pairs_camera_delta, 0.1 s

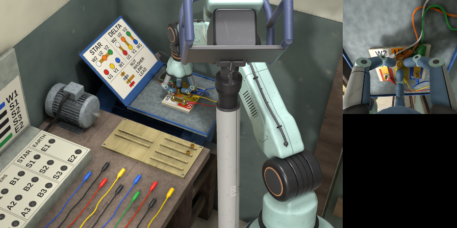R 26 -85 2043, -2 73 68, 88 -31 37, 20, tips 0 -18 133, 16 9 133, -15 9 132. Base. Camera 1344, 2 -74 -67

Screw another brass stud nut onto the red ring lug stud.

position x=+0 y=-1 z=-1 rotation rx=+0.8 ry=-19.1 rz=-18.0 grip=+1 thumb thumb_x=+0 thumb_y=+0 thumb_z=+0 index index_x=+0 index_y=+0 index_z=+0 middle middle_x=+0 middle_y=+1 middle_z=+0
